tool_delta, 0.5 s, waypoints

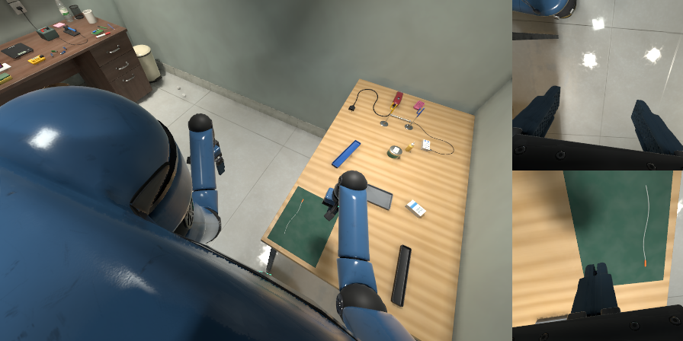R 285 779 325, 0 100 0, -87 0 49, 3. L -181 728 514, 0 100 0, -78 0 62, 94. Base. Camera 958, 0 83 55, 100 0 0

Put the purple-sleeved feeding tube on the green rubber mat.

R598500614500500501497 L500500500 B500500500
